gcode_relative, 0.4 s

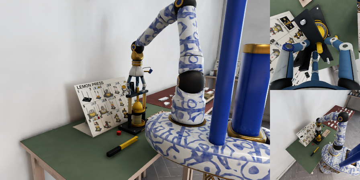R 383 -179 227, 1 1 -100, -27 96 1, 44, tips 0 -25 147, 33 19 147, -23 14 146. Base. Camera -20 778 493, 38 -89 -24, -92 -40 2

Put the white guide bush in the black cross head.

G91 G1 X-0.1 Y0.6 Z53.0 A0.0 B0.0 C0.0 S67.3
M100 (thumb) 0.0 -14.6 -0.1
M100 (index) 6.2 2.3 0.3
M100 (middle) -10.6 5.5 0.8
